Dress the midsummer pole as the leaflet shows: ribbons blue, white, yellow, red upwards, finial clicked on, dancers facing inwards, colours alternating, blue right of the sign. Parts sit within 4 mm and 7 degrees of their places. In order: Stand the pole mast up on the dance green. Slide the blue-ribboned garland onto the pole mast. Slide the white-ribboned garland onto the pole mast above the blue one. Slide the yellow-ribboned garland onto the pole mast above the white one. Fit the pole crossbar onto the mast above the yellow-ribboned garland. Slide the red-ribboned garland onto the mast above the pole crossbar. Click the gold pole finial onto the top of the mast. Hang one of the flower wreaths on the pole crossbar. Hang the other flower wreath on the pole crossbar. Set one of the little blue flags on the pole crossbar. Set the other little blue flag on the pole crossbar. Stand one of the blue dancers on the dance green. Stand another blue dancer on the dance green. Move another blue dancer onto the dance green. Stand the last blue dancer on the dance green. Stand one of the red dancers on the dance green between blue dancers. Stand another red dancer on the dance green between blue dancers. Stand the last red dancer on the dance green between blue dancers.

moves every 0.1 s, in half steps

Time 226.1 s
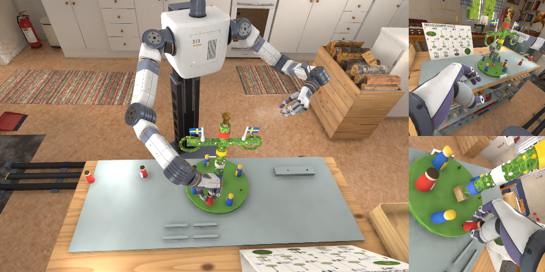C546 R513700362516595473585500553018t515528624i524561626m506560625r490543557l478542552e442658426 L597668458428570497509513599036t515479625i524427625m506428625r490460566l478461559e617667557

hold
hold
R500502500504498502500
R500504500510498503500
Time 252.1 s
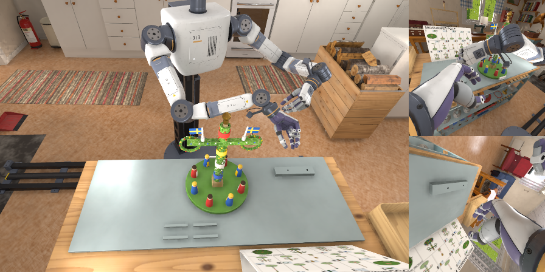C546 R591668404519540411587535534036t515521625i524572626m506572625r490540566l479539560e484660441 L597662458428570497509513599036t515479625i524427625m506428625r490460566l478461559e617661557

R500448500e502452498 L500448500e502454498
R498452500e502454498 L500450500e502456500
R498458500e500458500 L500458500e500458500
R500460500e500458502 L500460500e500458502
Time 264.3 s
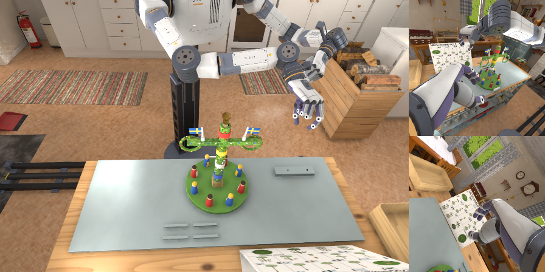C546 R587625387497590457559467426036t515521625i524572625m507572626r490540566l479539559e489601431 L597625458428570497509513599036t515479625i524427625m506428625r490460566l478461559e617624557

R558510498486484497500e531474510
R530506498e514486505
Re504494500
hold
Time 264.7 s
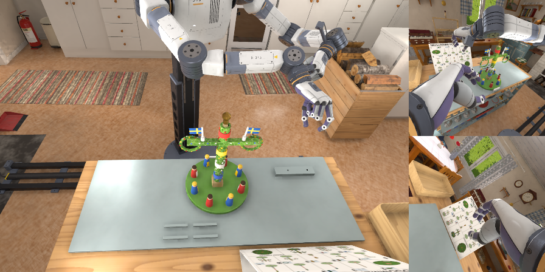C546 R593625387500588453562463431036t515521625i524572625m507572626r490540566l479539559e494597432 L597625458428570497509513599036t515479625i524427625m506428625r490460566l478461559e617624557

hold
R489518509509512493500e494498496
R477540518521526485500e490498493
R462560529532540478500e485498489
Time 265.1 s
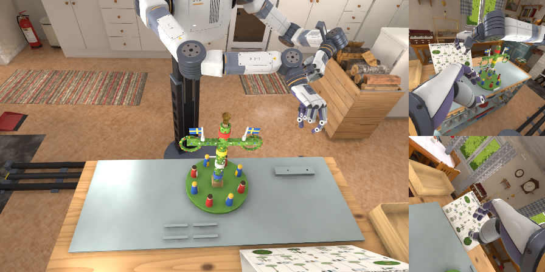C546 R590631390502592462550466420036t515521625i524572625m507572626r490540566l479539559e493597431 L597625458428570497509513599036t515479625i524427625m506428625r490460566l478461559e617624557

R449574534540552473500e480516493
R447582540544556471500e478544502
R449588544546556471500e477562510
R454590551544556475500
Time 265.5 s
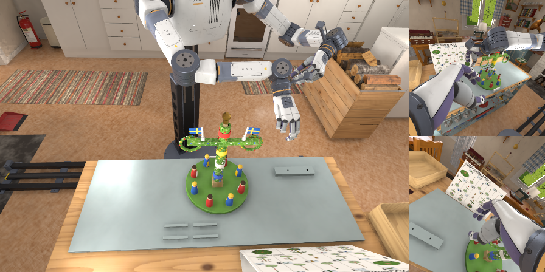C546 R579649400513599490508489401036t515521625i524572625m507572626r490540566l479539559e488605431 L597625458428570497509513599036t515479625i524427625m506428625r490460566l478461559e617624557

R462588555542552477500
R469588562540550479500
R473588564537548483500
R473588566537548483500e485562535
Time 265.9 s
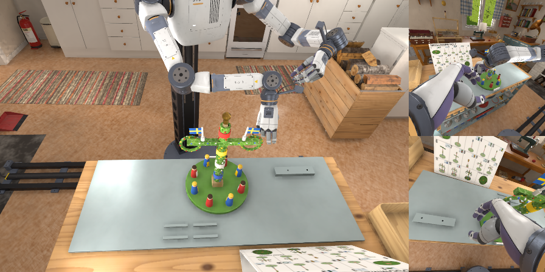C546 R573667414528595510472518406036t515521625i524572625m507572626r490540566l479539559e484620438 L597625458428570497509513599036t515479625i524427625m506428625r490460566l478461559e617624557

R469588564539550483500e475562534
R456586557543554483500
R446582548545556481500
R435578539547560481500
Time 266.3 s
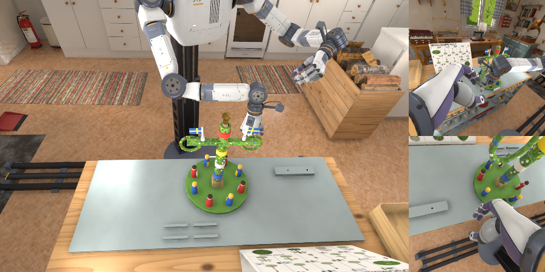C546 R564685426548585524444550434036t515521625i524572625m507572626r490540566l479539559e476634446 L597625458428570497509513599036t515479625i524427625m506428625r490460566l478461559e617624557

R429572533547558481500
R424568527549558481500
R420564522547558481500e415548544
R422560522547558481500e414542548
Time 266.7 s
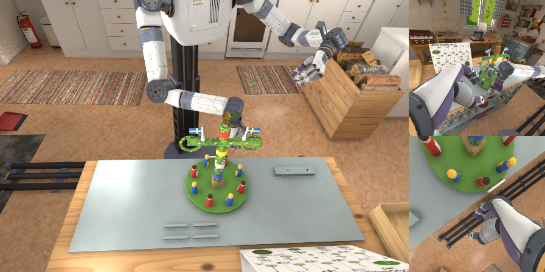C546 R549699432570567525434574485036t515521625i524572625m507572626r490540566l479539559e459646455 L597625458428570497509513599036t515479625i524427625m506428625r490460566l478461559e617624557

R426556521543554483500e425542563
R441546518535544486500
R457534513525532490500
R479516507514518495500
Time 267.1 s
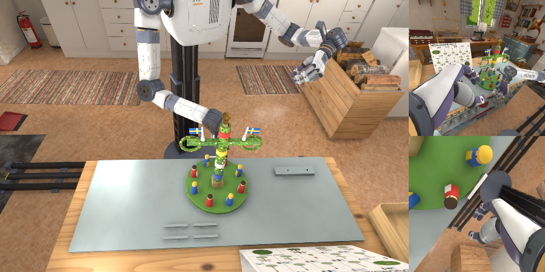C546 R538707435582555517442579521036t515521625i524572625m507572626r490540566l479539559e446653467 L597625458428570497509513599036t515479625i524427625m506428625r490460566l478461559e617624557

R494506502504506498500
hold
hold
R504494500494486498500t500499500i500501500m500501500
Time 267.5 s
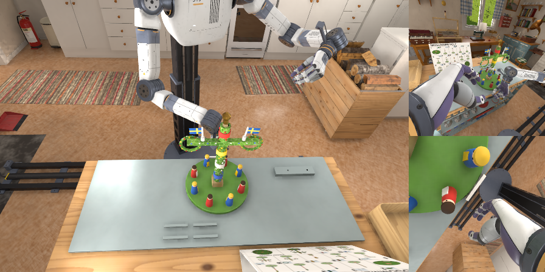C546 R538707435582555517443579522036t515521625i524572625m507572626r490540566l479539559e445654468 L597625458428570497509513599036t515479625i524427625m506428625r490460566l478461559e617624557

R510486499484470495500
R518478495474452494500
R527474494469440492500
R530470494467434490500
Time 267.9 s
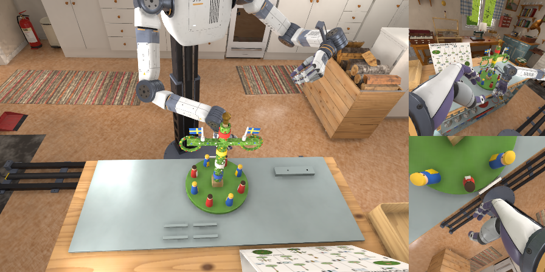C546 R542702435575555536446583485037t515521625i524573625m507573626r490540566l479539559e446651462 L597625458428570497509513599036t515479625i524427625m506428625r490460566l478461559e617624557

R530468496465430489500
R525468494463430491500
R519468489461430491500
R509466485462430493500e495468454
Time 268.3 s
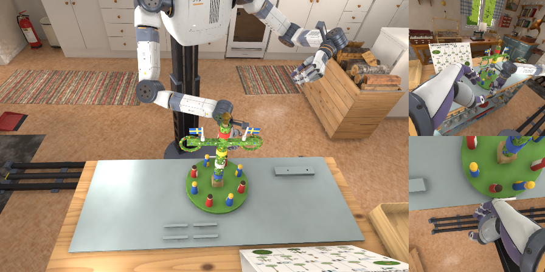C546 R546696434555564554471575441037t515521625i524573625m507573626r490540566l479539559e448646454 L597625458428570497509513599036t515479625i524427625m506428625r490460566l478461559e617624557

R497464482462430495500
R480466472460430497500
R464466467460432499500
R451468460460432501500
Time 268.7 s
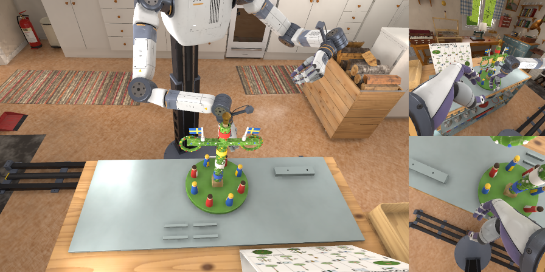C546 R540689428528579554510554416037t515521625i524573625m507573626r490540566l479539559e444639445 L597625458428570497509513599036t515479625i524427625m506428625r490460566l478461559e617624557

R445472458458432503500
R455478463455434507500
R468484472453436509500
R485492481453436509500e482468475
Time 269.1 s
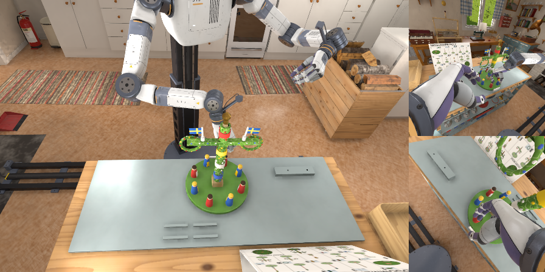C546 R530685419502595532549527417037t515521625i524573625m507573626r490540566l479539559e435632438 L597625458428570497509513599036t515479625i524427625m506428625r490460566l478461559e617624557

R495498486453436511500
R503502490453436511500
R508504495453436511500
R510508495455438509500
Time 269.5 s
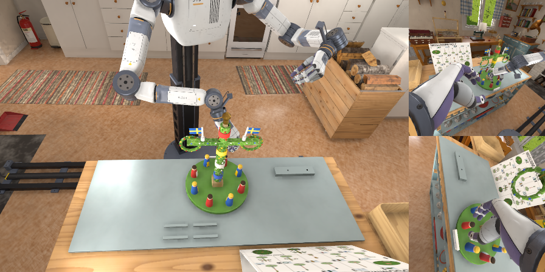C546 R531686416487599494582507444037t515521625i524573625m507573626r490540566l479539559e434627434 L597625458428570497509513599036t515479625i524427625m506428625r490460566l478461559e617624557

R508510495457442507500
R506512496466454506500
R504516496476466504500
R502526496488482503500
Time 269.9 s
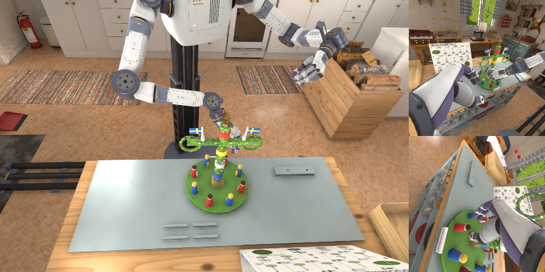C546 R532689414489594468596501471037t515521625i524573625m507573626r490540566l479539559e433626434 L597625458428570497509513599036t515479625i524427625m506428625r490460566l478461559e617624557

R498532494
R498524496
hold
hold
hold
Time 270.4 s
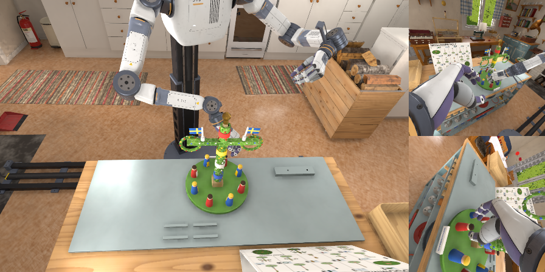C546 R532693413489594468596501471037t515521625i524573625m507573626r490540566l479539559e433627435 L597625458428570497509513599036t515479625i524427625m506428625r490460566l478461559e617624557

R500510500e500498498
R500520498
R500524496
R498528496500498500500
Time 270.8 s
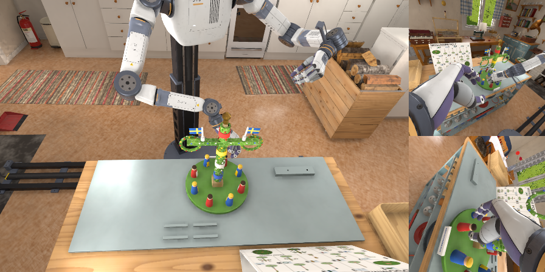C546 R532696413489594468596501471037t515521625i524573625m507573626r490540566l479539559e434628435 L597625458428570497509513599036t515479625i524427625m506428625r490460566l478461559e617624557

R496532496500498498500
R496536496
R498530496
R498522494t500507500i500495500m500494500
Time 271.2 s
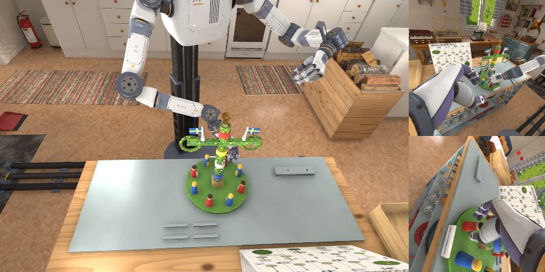C546 R531703412490594468596501472037t515521625i524573625m507573626r490540566l479539559e434630437 L597625458428570497509513599036t515479625i524427625m506428625r490460566l478461559e617624557

hold
R500504500500502500500i500495500m500494500
Rt500506500i500495500m500494500
R500500500500500500500t500506500i500495500m500494500
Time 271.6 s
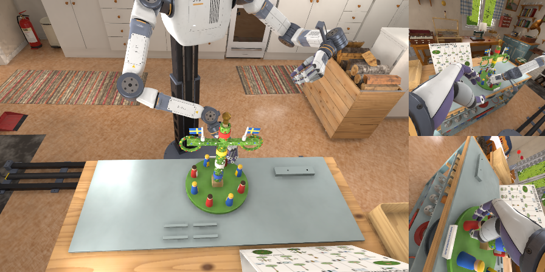C546 R531704412490594468596501471024t515527625i524567625m507566626r490540566l479539559e435631437 L597625458428570497509513599036t515479625i524427625m506428625r490460566l478461559e617624557

Rt500500499i500495500m500494500
Ri500495500m500494499
Ri500495500m500499499
Ri500495500
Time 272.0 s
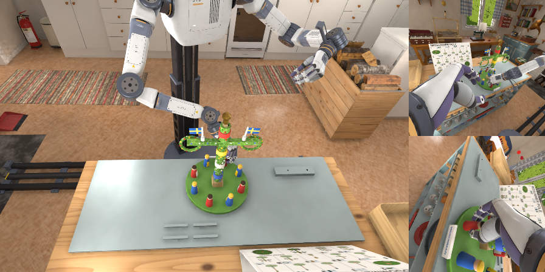C546 R531704411490594468596501471020t515526624i524561626m507561626r490540566l479539559e435630437 L597625458428570497509513599036t515479625i524427625m506428625r490460566l478461559e617624557

Rt500502500i500499500m499498500
Rt501507499i499498499m499495499r500500499l500501499
Rt501510498i499497498m499494498r500500497l501500497
Rt501508498m500496498
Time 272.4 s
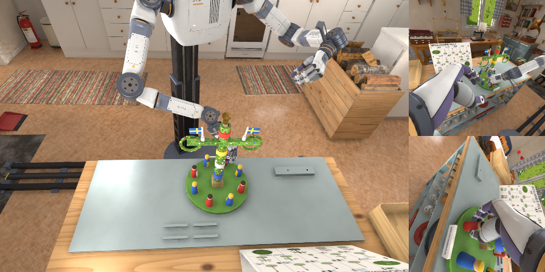C546 R531704411490594468596501471018t515527624i523560625m506560625r490540565l479539558e435630437 L597625458428570497509513599036t515479625i524427625m506428625r490460566l478461559e617624557

R500500500500498500500t500509498r500500497l501500497
R500500500500488500500r500500497l500500497
R498500500500482500500m500496498
R498500500500486500500r500500497l500501498
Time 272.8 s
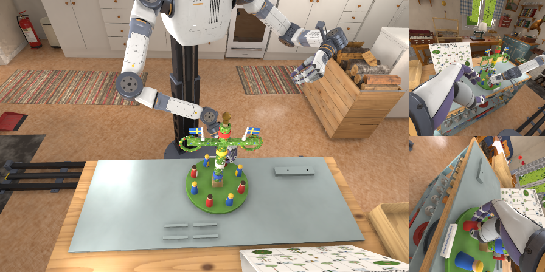C546 R531704411492594467598501478018t515527624i523560625m506560625r490540561l479539555e434629436 L597625458428570497509513599036t515479625i524427625m506428625r490460566l478461559e617624557

Rt500509498i500496499m500495498r500500497l500501498
hold
Rr500501498l500501498
Rt500507498i499497499m500496498
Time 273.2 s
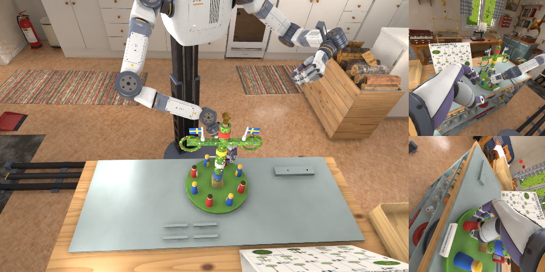C546 R531704412493594467598501481018t515527624i524560625m506560625r490540558l479540552e434628435 L597625458428570497509513599036t515479625i524427625m506428625r490460566l478461559e617624557

Rt500502500i500499500m500499500r500500501l500500501
Rt500499500i500501500m500501500
R500500500t500497500i500504500m500503500
Rt500495500i500506500m500505500
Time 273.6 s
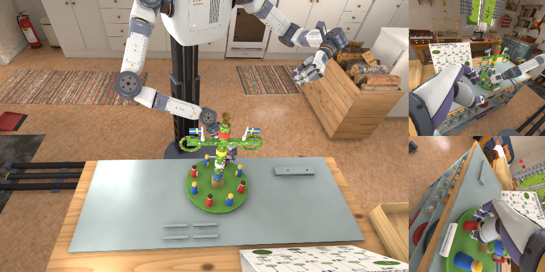C546 R531704411493594467598501481022t515525624i524562625m506562625r491540559l478540553e433628435 L597625458428570497509513599036t515479625i524427625m506428625r490460566l478461559e617624557

Rt500492500i500511500m500513500r500500502l501499502
R500496502t500496500m500510500l500499504
R501480508t500499500
R503462514500498500500m500501500r500500502l500500503
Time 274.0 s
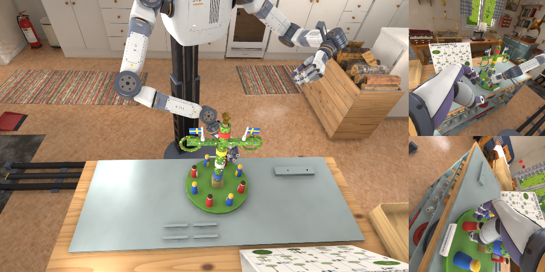C546 R531701413493594467598501481037t515520624i524572625m506573625r491540561l478539557e433628435 L597625458428570497509513599036t515479625i524427625m506428625r490460566l478461559e617624557

R506454529498488500500
R509452543498476502500r500500502l501500502e493470479
R513446567498458504500r500500502e496456470
R516434585498440506500
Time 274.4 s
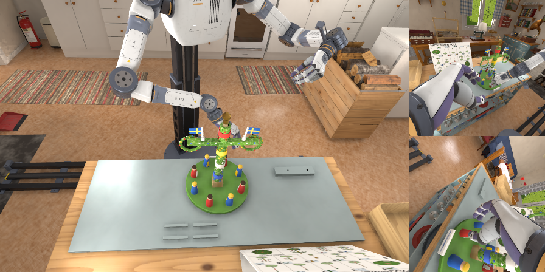C546 R533690424499593464600502504037t515521624i524572625m506572625r491540564l479539559e431622431 L597625458428570497509513599036t515479625i524427625m506428625r490460566l478461559e617624557

R521430596498428506500r500500502l500500501
R526430590496424506500
R534444561496432506500r499500502
R542460523496442506500
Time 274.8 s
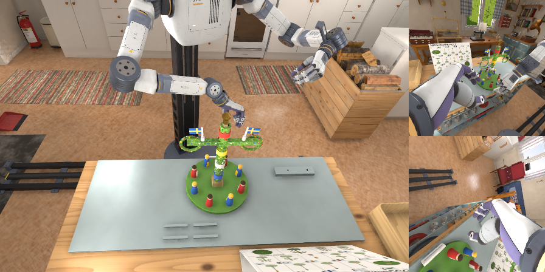C546 R540677439514592464585507552037t515521624i524572625m506572625r490540566l479539560e437608422 L597625458428570497509513599036t515479625i524427625m506428625r490460566l478461559e617624557

R552482478496454504500
R558498444492462499500
R555516428484462497500
R545530429478456494500
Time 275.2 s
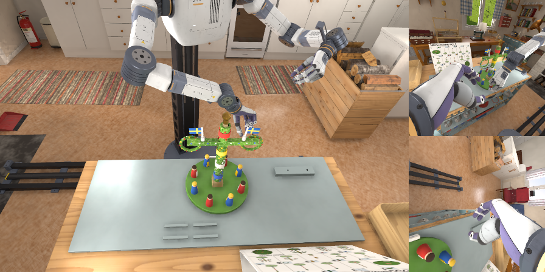C546 R552678428525589462566513574037t515521624i524572625m506572625r490540566l479539560e451597418 L597625458428570497509513599036t515479625i524427625m506428625r490460566l478461559e617624557

R528544442473446492500
R513558455465436489500
R500564468461432489500
R494564475461430489500
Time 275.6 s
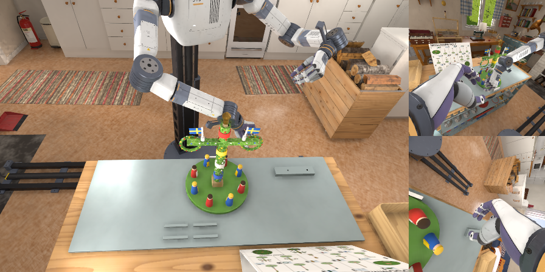C546 R555690419550576458529531591037t515521624i524572625m506572625r490540566l479539560e455605421 L597625458428570497509513599036t515479625i524427625m506428625r490460566l478461559e617624557

R491564481461430489500
R493562483465434491500e508544523
R495550486470446494500
R497534490478460494500
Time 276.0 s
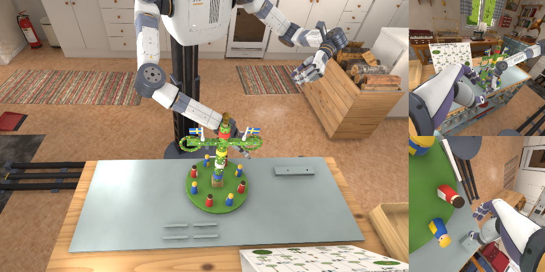C546 R554701416570564468492551586037t515521624i524572625m506572625r490540566l479539560e456615426 L597625458428570497509513599036t515479625i524427625m506428625r490460566l478461559e617624557

R496520496488478497500
R498508496494492500500
R500502498498498500500
hold
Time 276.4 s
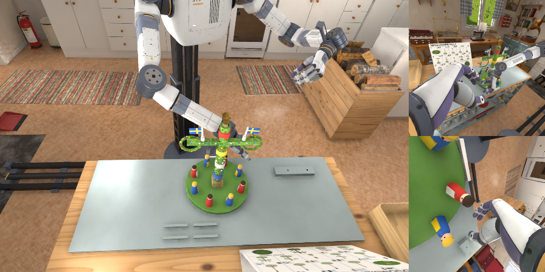C546 R554703415573562471487554583037t515521624i524572625m506572625r490540566l479539560e457617427 L597625458428570497509513599036t515479625i524427625m506428625r490460566l478461559e617624557

hold
R501484514498504496500
R502468532497506492500
R504450552495510486500
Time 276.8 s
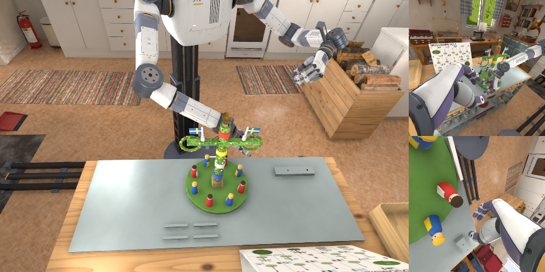C546 R555698419574558467492556582037t515521624i524572625m506572625r490540566l479539560e454615426 L597625458428570497509513599036t515479625i524427625m506428625r490460566l478461559e617624557

R505438569493514481500
R507436575495518480500
R509442573499518482500
R509446571499518482500e452560531
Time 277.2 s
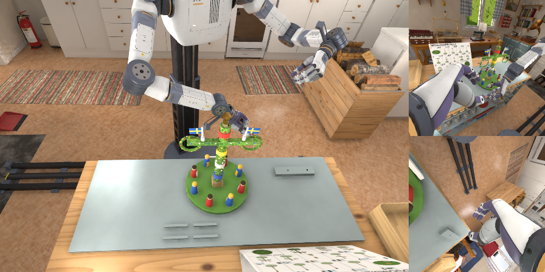C546 R556685434577547457510558581037t515521624i524572625m506572625r490540566l479539560e447611423 L597625458428570497509513599036t515479625i524427625m506428625r490460566l478461559e617624557

R509442573499522480500e446592554
R505444567499526480500
R502454550499522482500
R504470534499516488500
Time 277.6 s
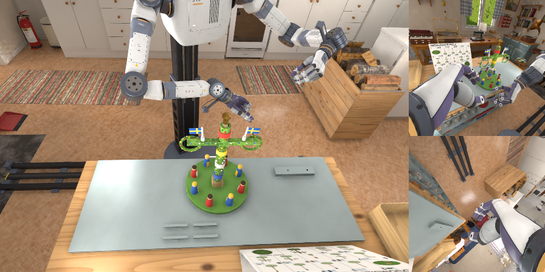C546 R557674447575537445530556577037t515521624i524572625m506572625r490540566l479539560e439628434 L597625458428570497509513599036t515479625i524427625m506428625r490460566l478461559e617624557

R503486516
hold
hold
hold
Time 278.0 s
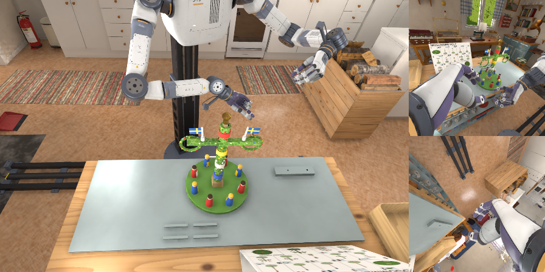C546 R558673448574536443532556577037t515521624i524572625m506572625r490540566l479539560e438631437 L597625458428570497509513599036t515479625i524427625m506428625r490460566l478461559e617624557

hold
hold
hold
hold
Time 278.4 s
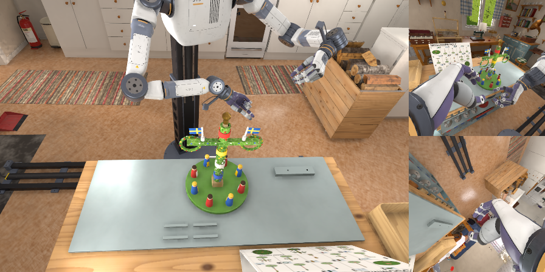C546 R557673448574536443532556577037t515521624i524572625m506572625r490540566l479539560e438631437 L597625458428570497509513599036t515479625i524427625m506428625r490460566l478461559e617624557

hold
hold
hold
hold
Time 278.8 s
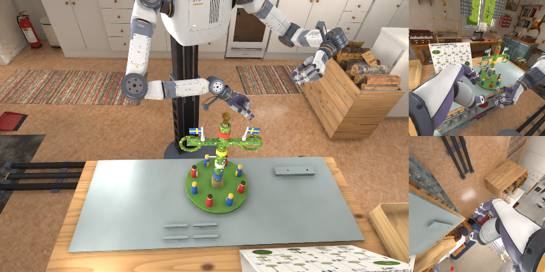C546 R557673448574536443532556577037t515521624i524572625m506572625r490540566l479539560e438631437 L597625458428570497509513599036t515479625i524427625m506428625r490460566l478461559e617624557

done
